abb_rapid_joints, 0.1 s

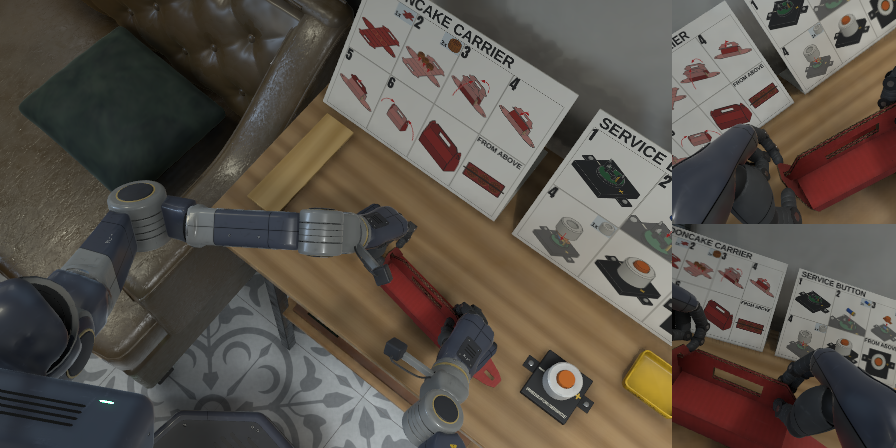R joints 51 74 -111 101 10 -37 101, 565 -108 89, 30 38 -88, 95 -5 30, 0, tips 16 43 122, 23 57 124, 9 55 124, -10 43 56, -22 42 51. L joints 28 56 -74 88 32 -70 55, 574 50 82, 0 -18 -98, -100 3 0, 18, tips 16 -23 107, 17 -68 108, 6 -45 63, -10 -43 55, -22 -42 51. Torso joints 563. Base. Camera 202 -188 1291, 26 26 -93, 73 -69 1
T_ROB_R: MoveAbsJ [50.8,74.0,-110.5,101.4,10.0,-37.5,101.0], vmax, fine, tool0;
T_ROB_R: g_MoveTo 0.0;
T_ROB_R: Set_thumb [16.3,42.9,121.6];
T_ROB_R: Set_index [23.5,57.0,123.9];
T_ROB_R: Set_middle [9.1,55.0,123.7];
T_ROB_R: Set_ring [-10.2,42.9,56.1];
T_ROB_R: Set_little [-22.0,41.9,51.0];
T_ROB_L: MoveAbsJ [28.1,56.3,-74.5,87.6,32.1,-70.2,54.6], vmax, fine, tool0;
T_ROB_L: g_MoveTo 18.5;
T_ROB_L: Set_thumb [16.2,-23.1,107.0];
T_ROB_L: Set_index [17.0,-68.3,107.9];
T_ROB_L: Set_middle [6.0,-44.7,62.8];
T_ROB_L: Set_ring [-10.0,-43.4,55.3];
T_ROB_L: Set_little [-21.8,-41.7,50.6];
Set_torso [563.4];
Set_base [0.0,0.0,0.0];

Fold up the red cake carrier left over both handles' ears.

T_ROB_R: MoveAbsJ [50.7,73.7,-110.5,101.3,9.8,-37.4,101.0], vmax, fine, tool0;
T_ROB_R: Set_thumb [14.3,62.2,112.0];
T_ROB_R: Set_index [21.3,45.4,118.9];
T_ROB_R: Set_middle [5.4,41.6,116.2];
T_ROB_R: Set_ring [-10.7,42.3,55.9];
T_ROB_R: Set_little [-21.5,41.4,51.5];
T_ROB_L: MoveAbsJ [27.6,56.3,-74.4,87.3,31.8,-70.2,54.9], vmax, fine, tool0;
T_ROB_L: g_MoveTo 3.8;
T_ROB_L: Set_thumb [16.4,-32.9,103.0];
T_ROB_L: Set_index [20.0,-55.4,101.9];
T_ROB_L: Set_middle [6.0,-44.8,62.7];
T_ROB_L: Set_ring [-10.1,-43.1,55.4];
T_ROB_L: Set_little [-21.1,-40.9,51.2];
